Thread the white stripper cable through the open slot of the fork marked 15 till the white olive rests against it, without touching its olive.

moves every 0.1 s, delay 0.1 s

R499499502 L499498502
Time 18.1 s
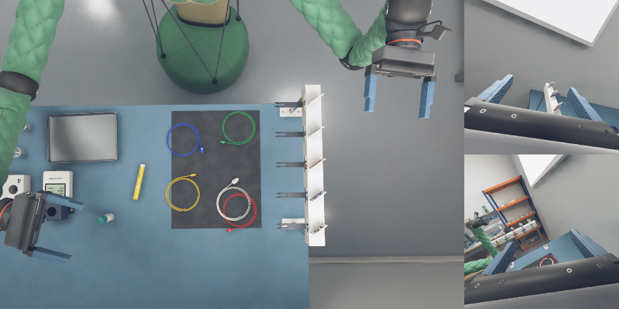C586 R420677218596507473472515405109e333756322 L588666280490507401401489509110e613783358

R500499501
R505500501499499501500
R513501502499498502500 L499498501
R522504502498497503500e507493492
R531507502498496504500e508490490
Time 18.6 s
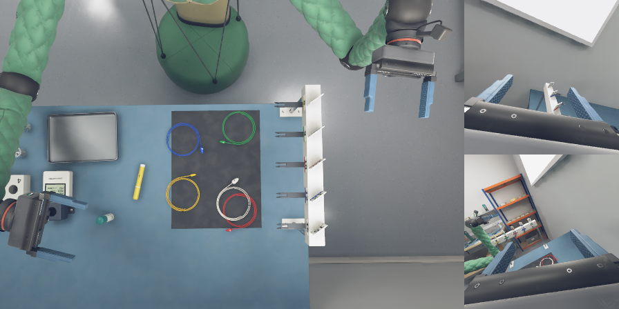C586 R423678218596508474473514405109e334755321 L588666280490507401401489509110e613783358

R539510503497495506500e511488488
R546513505496494508500e513487486
R554518507495492509500e515484484
R557521509495491510500e517482483
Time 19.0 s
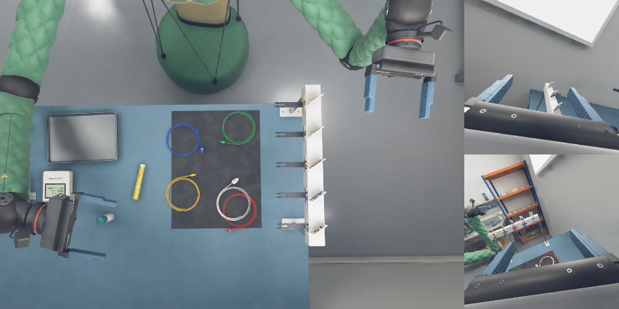C586 R439683218597516481480508402109e337750317 L588666280490507401401489509110e613783358

R561526511494491511500e518479482
R560530513494491512500e518478483
R562535515494489513500e520475482
R559539517493489513500e521474482
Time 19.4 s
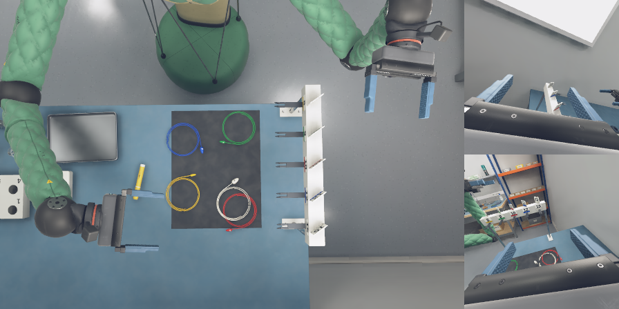C586 R469697223594532494495496400109e345739308 L588666280490507401401489509110e613783358

R554544518493489514500e521473483
R550548519492489515500e523472483
R542550519492489515500e523472484
R536554519493489515500e522473486
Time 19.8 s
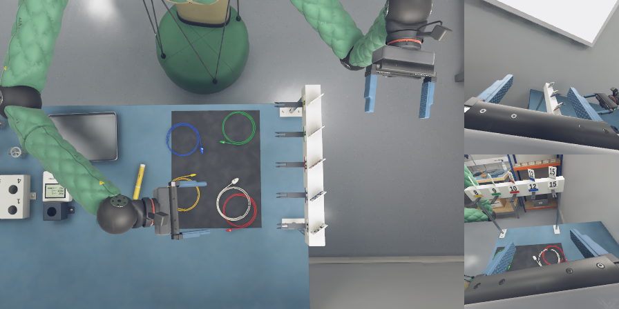C586 R490714229587549503511487401109e350730303 L588666280490507401401489509110e613783358

R528553517493489515500e522471487
R520553514493489515500e522470488
R512552512493490514500e520472490
R505551510494491514500e521477491
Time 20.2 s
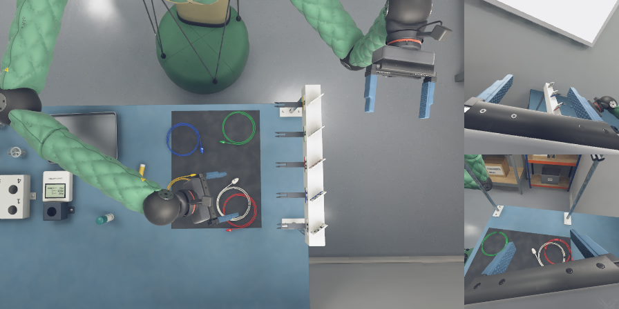C586 R503738236573567511531482407109e357717298 L588666280490507401401489509110e613783358

R499545508494492513500e520478492
R495541506494492513500e520480493
R491536503495493512500e519482494
R489531502496494510500e516484495 Le496503502
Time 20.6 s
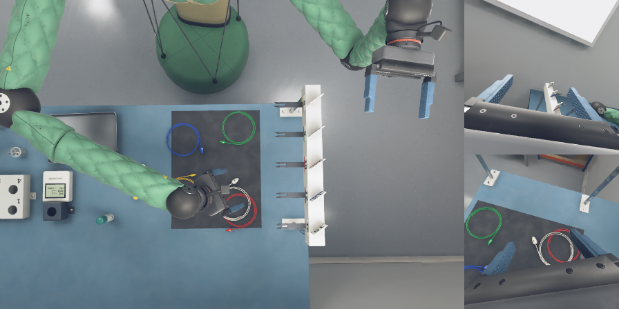C586 R504759239557581513546481413109e363706296 L588666280490507401401489509110e613783358

R488526501497495508500e514487496
R489520501497496507500e512492497
R491514500498497506500e513495497
R493508500498498504500e510495498
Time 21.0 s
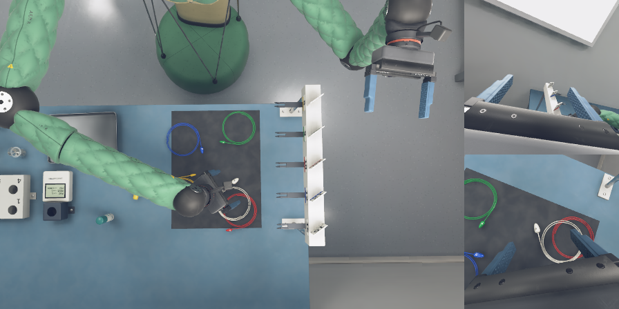C586 R500771239545588513555483418109e367699295 L588667280490507401401489509110e613783358

R496504501
hold
R499497501
hold
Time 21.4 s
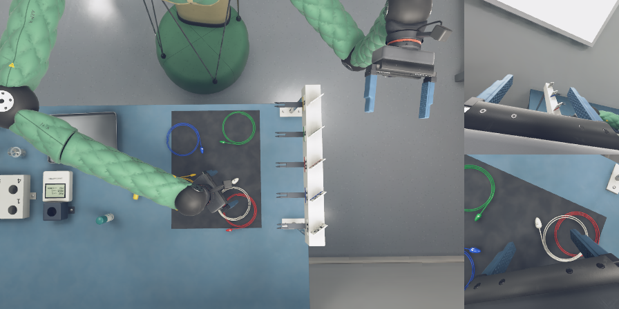C586 R498774239542590512557484419109e368696295 L588666280490507401401489509110e614782358

hold
hold
hold
R499497502
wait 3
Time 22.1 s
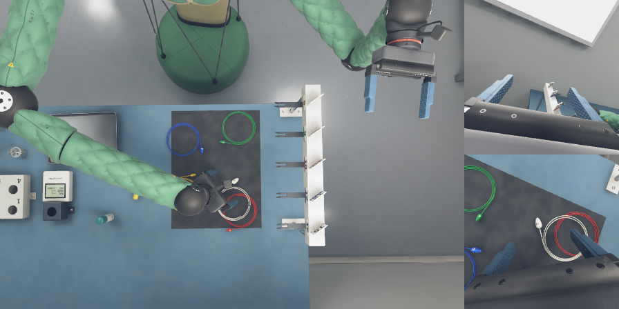C586 R498774239542590512557484419109e367696295 L588666280490507401401489509110e614782358

R499499501500500500460
R499501501500499500460
R500503501500499500460
R500504500500499500460
R500504500500499500460
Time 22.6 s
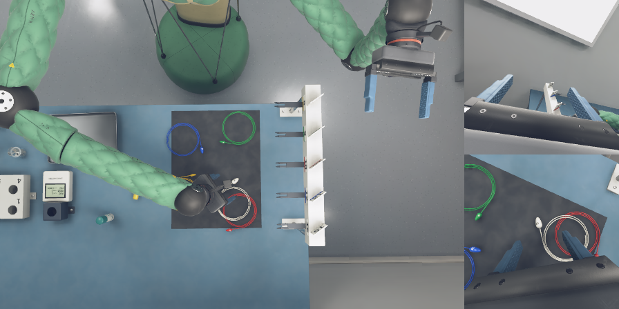C586 R498775239542590512558484420070e368697294 L588666280490507401401489509110e614782358

R499504500500499500462
R499503500
R500503500
R500504501500499500500
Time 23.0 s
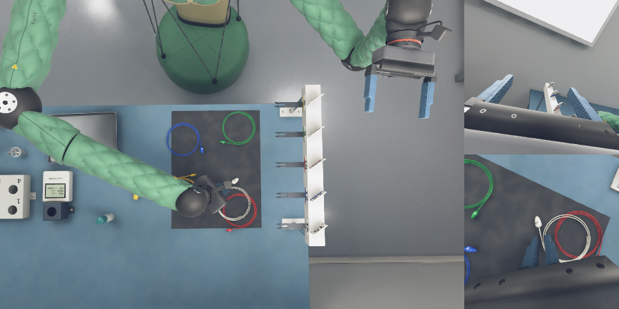C586 R498777238541590513559485421012e368699294 L588666280490507401401489509110e614782358

R499504501
R499504501
R499504501
R499504501
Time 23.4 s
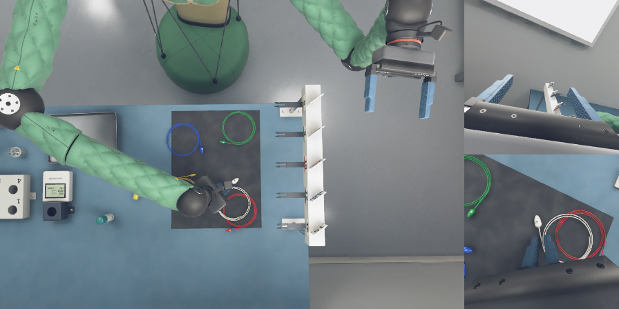C586 R498780238541590514560485421012e369700294 L588666280490507401401489509110e614782358

R499503501
R499503501
R499504501
R499504501
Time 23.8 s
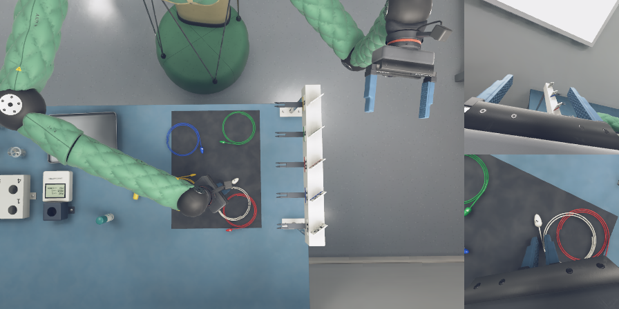C586 R498782238541590514559485421012e369702294 L588666280490507401401489509110e614782358

R500504501
R500503501
R499498501
hold
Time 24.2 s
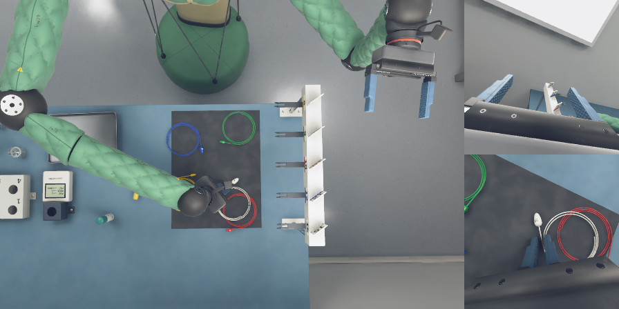C586 R498783238541590514559485421012e370703294 L588666280490507401401489509110e614782358

hold
hold
hold
hold
R499498502500500500487
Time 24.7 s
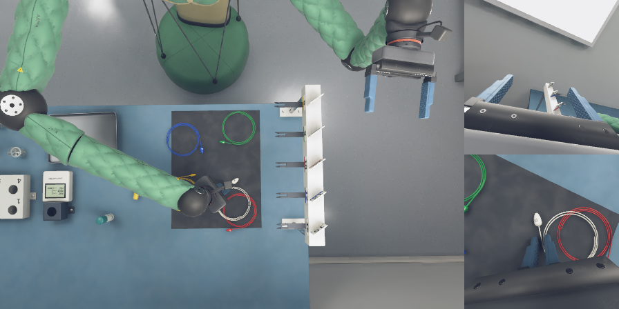C586 R498783238541590514559485421012e369703294 L588666280490507401401489509110e614782358

hold
hold
hold
hold
hold
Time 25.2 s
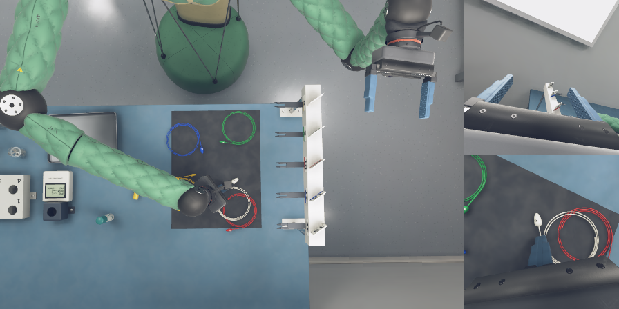C586 R498783238541590514559485421000e369703294 L588666280490507401401489509110e614782358

hold
R500495501
R500491501
R499485501
R499480501
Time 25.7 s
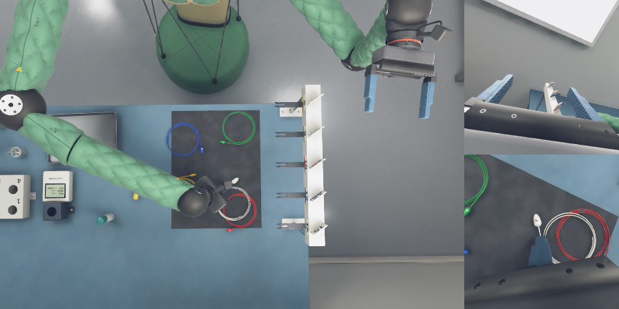C586 R498781238541590514559485421000e369702294 L588666280490507401401489509110e614782358

R499475501
R499474501
R499477501
R500482501
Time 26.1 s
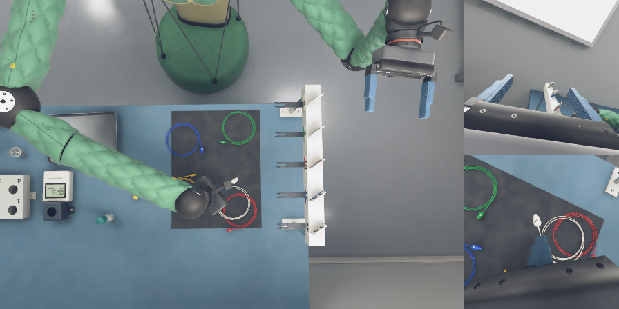C586 R498771238541590514559485421000e368696294 L588666280490507401401489509110e614782358

R500489501
hold
hold
hold
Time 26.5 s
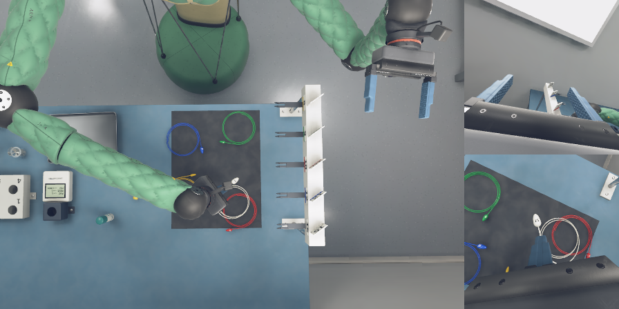C586 R498768238541590514559485421000e368695294 L588666280490507401401489509110e614782358

hold
R499494500501501497500
R500488499502503494500
R501480498504505490500
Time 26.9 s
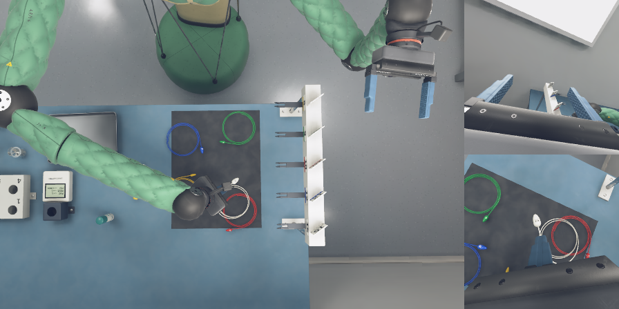C586 R498766238545588514557484420000e366697295 L588666280490507401401489509110e614782358

R502472497506506487500e493515501
R502468495508506485500e490518503
R503465495508507483500
R502466495508507483500
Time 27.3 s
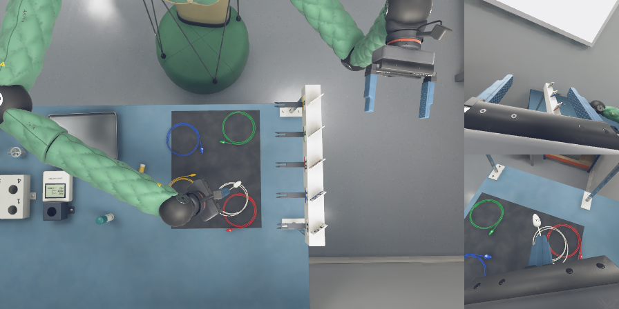C586 R500754236564575518546482413000e360702297 L588666280490507401401489509110e614783358

R502465494508507483500
R502465494508508483500
R503466493508508483500
R505467491508507483500
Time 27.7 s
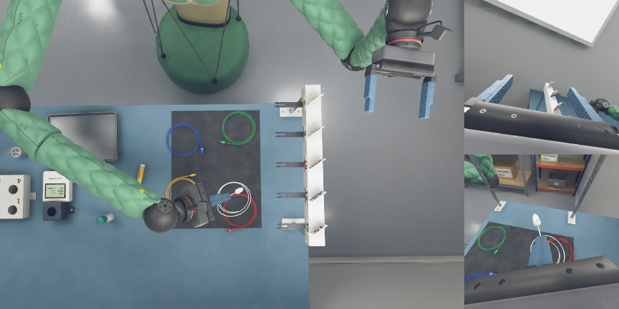C586 R501742233579558517533482407000e355708298 L588666280490507401401489509110e614783358

R507471487508507483500
R510474483508508483500e512527499
R513475481508507483500
R514476479507507483500
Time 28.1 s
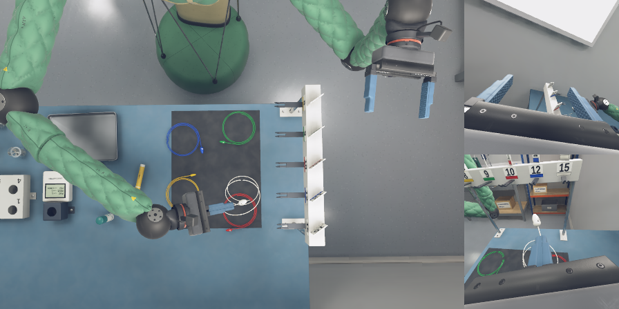C586 R505730226593535514519487403000e355718299 L588666280490507401401489509110e614783358

R514478480507508483500
R514478482507508484500
R517481485507507484500
R521486491506505487500
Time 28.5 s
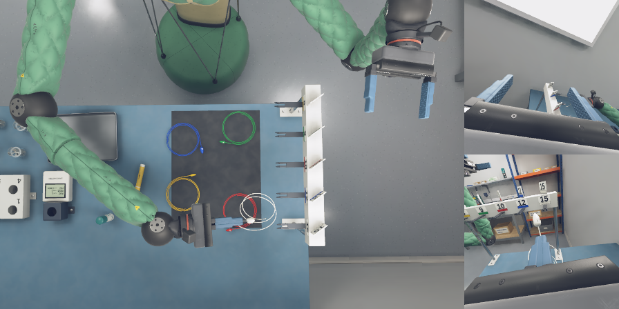C586 R511721217599511506507495400000e362729299 L588666280490507401401489509110e614783358

R524493496504504491500
R520495499502503495500
R514498502
R505496502
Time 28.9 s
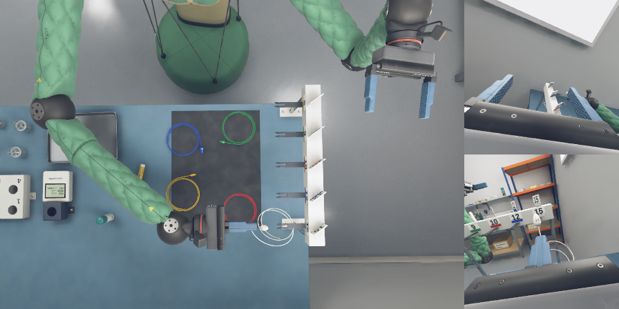C586 R521719215600500501501500400000e372737298 L588667280490507401401489509110e614782358

hold
R499498501
hold
hold
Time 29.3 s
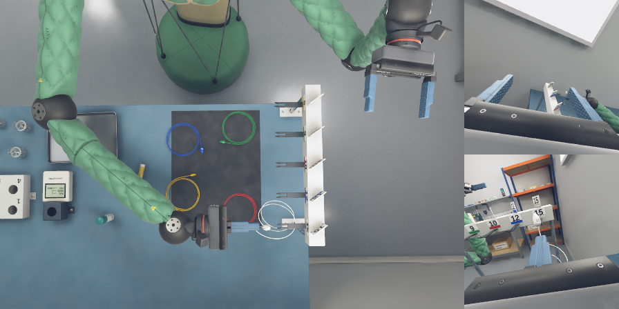C586 R521719215600500501501500400000e373737298 L588666280490507401401489509110e614782358

hold
hold
hold
hold
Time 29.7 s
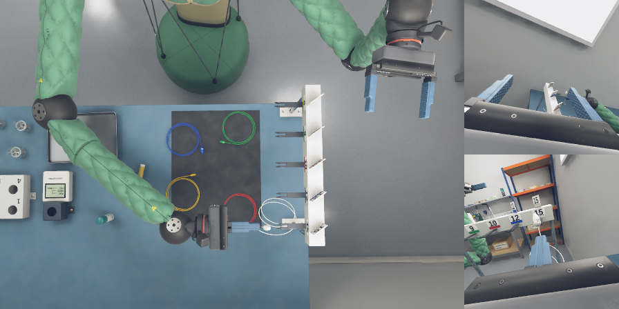C586 R522719215600500501501500400000e373737298 L588666280490507401401489509110e614782358

R505498502
R511499502
R516499502
R517498502
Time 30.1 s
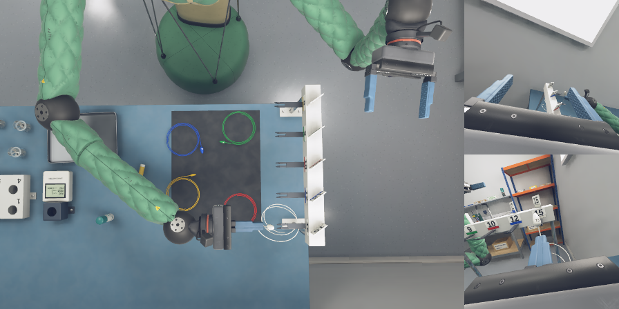C586 R526719215600500501501500400000e376737297 L588666280490507401401489509110e614782358

R517497502
R515498502
R511501502
R508502502
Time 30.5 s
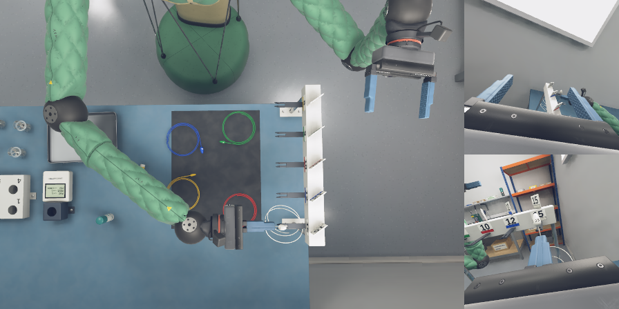C586 R532719215600500501501500400000e381737297 L588666280490507401401489509110e614782358

R504502501
R501501501
hold
R499499502
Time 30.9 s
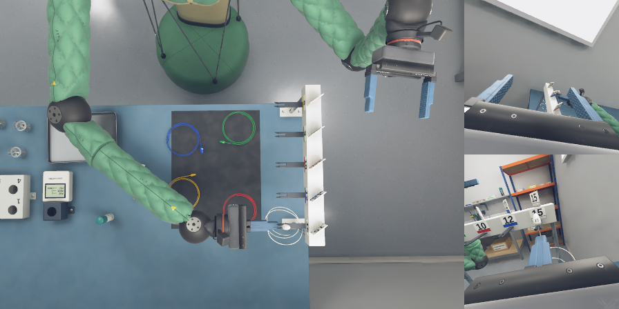C586 R534721215600500501501500400000e383738297 L588666280490507401401489509110e614782358

hold
hold
R499498501
R499498501500500500530
hold
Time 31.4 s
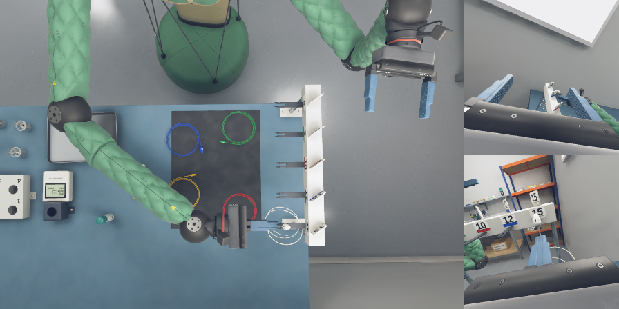C586 R534721215600500501501500400000e383738297 L588666280490507401401489509110e614782358

hold
hold
R498498501499500500506
R494498501
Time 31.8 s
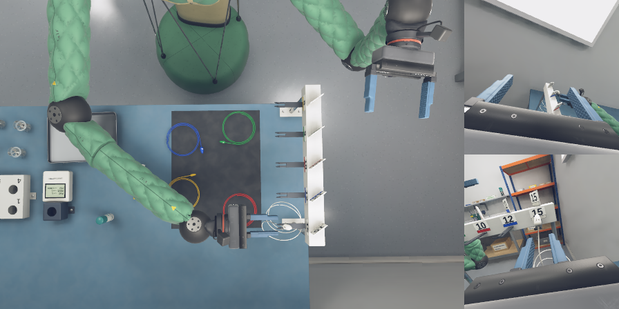C586 R534721215600500501501500400036e383738297 L588666280490507401401489509110e614782358

R488499501500500500513
R481499502e492502502
R475498502500500499522e488502502
R470494501e485502503
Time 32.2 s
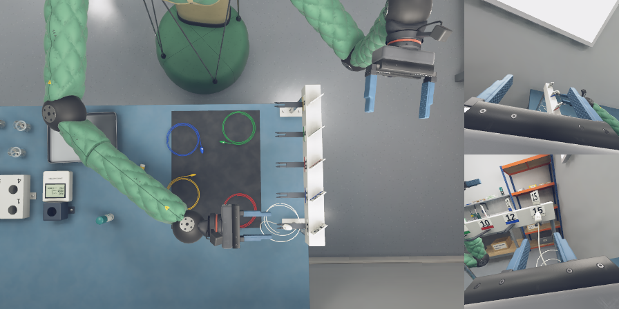C586 R528721215600500501501500400059e379738297 L588666280490507401401489509110e614782358

R467492500500500500527
R465489501
R464488501500500500518
R469489501
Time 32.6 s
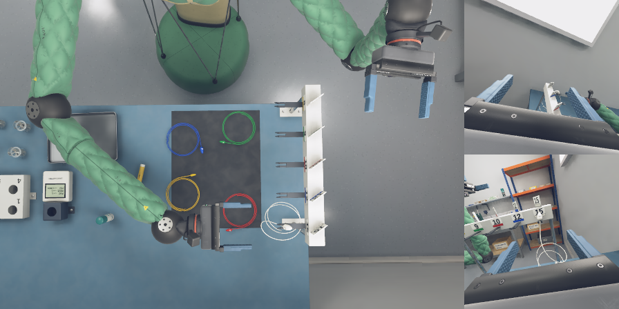C586 R514718215600500501501500400107e368737299 L588666280490507401401489509110e614782358

R478492501
R489495502
hold
hold
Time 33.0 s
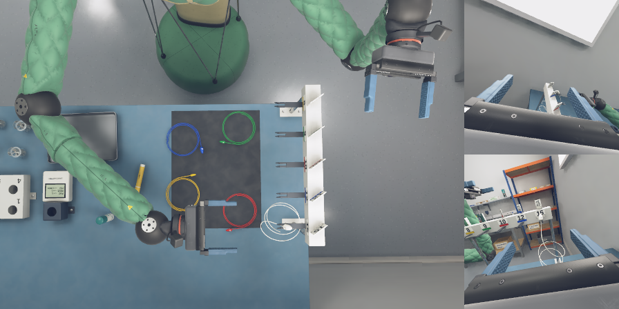C586 R507716215600500501501500400109e361737301 L588666280490507401401489509110e614783358

hold
hold
hold
R499498501
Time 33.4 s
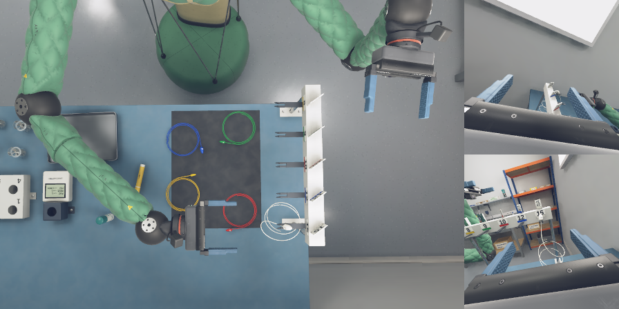C586 R507716215600500501501500400109e361737301 L588666280490507401401489509110e614783358

R499498501
hold
hold
hold
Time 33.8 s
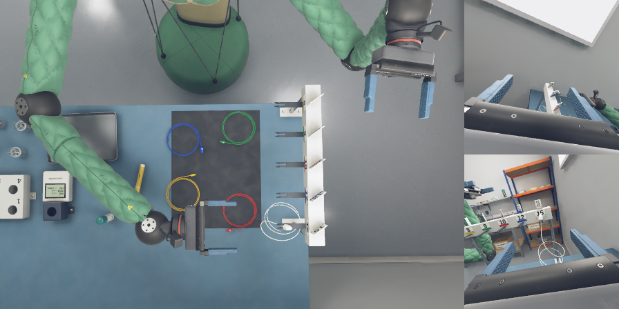C586 R507716215600500501501500400109e361737301 L588666280490507401401489509110e614783358

done
